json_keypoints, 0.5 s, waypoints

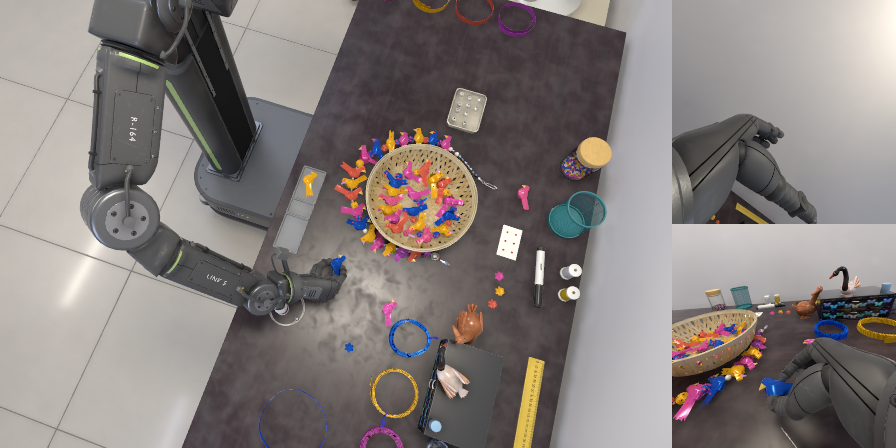R 409 -399 789, 13 72 -68, 98 -18 0, 10, tips 13 22 105, 13 53 106, 5 37 57, -8 35 51, -17 34 47. L 479 -66 1325, 33 -94 12, -94 -33 4, 81, tips 13 10 103, 18 -89 104, 3 -89 105, -11 -90 102, -24 -88 86. Camera 463 -578 1756, -8 27 -96, 95 32 1
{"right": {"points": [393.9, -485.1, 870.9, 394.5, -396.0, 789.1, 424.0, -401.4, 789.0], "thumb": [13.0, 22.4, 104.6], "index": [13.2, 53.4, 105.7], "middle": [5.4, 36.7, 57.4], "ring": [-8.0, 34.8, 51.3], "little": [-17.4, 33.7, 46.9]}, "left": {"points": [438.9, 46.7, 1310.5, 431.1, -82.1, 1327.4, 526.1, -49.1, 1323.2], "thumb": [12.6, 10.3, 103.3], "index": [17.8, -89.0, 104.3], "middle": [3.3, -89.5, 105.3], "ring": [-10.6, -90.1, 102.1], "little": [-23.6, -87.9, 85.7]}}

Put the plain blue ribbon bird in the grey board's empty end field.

{"right": {"points": [259.8, -433.2, 877.1, 285.5, -348.8, 795.1, 303.8, -356.8, 795.0], "thumb": [13.1, 27.5, 103.1], "index": [13.0, 49.4, 104.0], "middle": [5.4, 36.6, 57.2], "ring": [-8.1, 34.9, 51.0], "little": [-17.0, 33.7, 46.9]}, "left": {"points": [437.9, 47.1, 1310.7, 430.4, -81.7, 1327.7, 525.3, -48.5, 1323.5]}}
